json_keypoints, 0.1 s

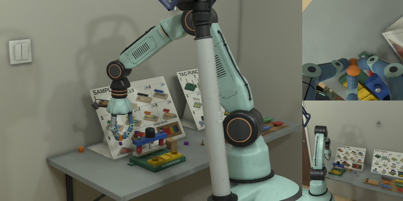R 396 162 134, 1 1 -100, 29 -96 -1, 16, tips 0 -15 146, 14 8 146, -14 8 146. Base. Camera -838 1209 685, 69 -68 -25, -70 -71 0
{"arm": {"points": [394.8, 160.7, 254.3, 391.0, 179.1, 134.5, 401.4, 144.9, 134.2], "thumb": [0.0, -14.5, 145.9], "index": [14.4, 8.3, 145.8], "middle": [-14.4, 7.9, 146.1]}, "base": [0.0, 0.0, 0.000]}

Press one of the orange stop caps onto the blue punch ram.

{"arm": {"points": [390.6, 114.9, 269.3, 390.0, 125.8, 149.3, 392.7, 104.8, 149.3], "thumb": [0.0, -2.6, 139.9], "index": [-0.5, -0.7, 137.8], "middle": [1.5, -0.1, 137.2]}}
